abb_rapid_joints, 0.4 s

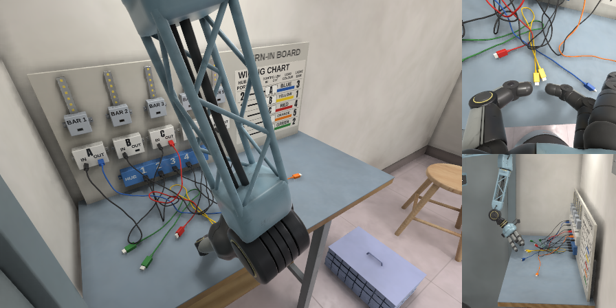R joints -51 77 -4 119 34 -56 95, 534 311 52, 71 5 -70, 22 -96 15, 21, tips 0 -23 158, 30 125 157, 0 21 160, -30 125 157. Torso joints 772. Camera 146 392 505, 83 -22 -51, -27 -96 -3
MoveAbsJ [-51.3,77.5,-3.9,119.4,34.5,-56.2,95.3], vmax, fine, tool0;
g_MoveTo 21.3;
Set_thumb [0.0,-23.4,157.8];
Set_index [30.3,124.5,157.2];
Set_middle [0.0,21.1,160.3];
Set_ring [-30.3,124.6,156.9];
Set_torso [772.1];

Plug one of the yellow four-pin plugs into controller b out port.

MoveAbsJ [-50.6,78.8,-4.1,117.0,34.5,-55.2,94.7], vmax, fine, tool0;
g_MoveTo 21.0;
Set_thumb [0.0,-23.8,158.0];
Set_index [30.3,124.1,157.2];
Set_middle [0.0,21.5,159.9];
Set_ring [-30.3,124.5,156.2];
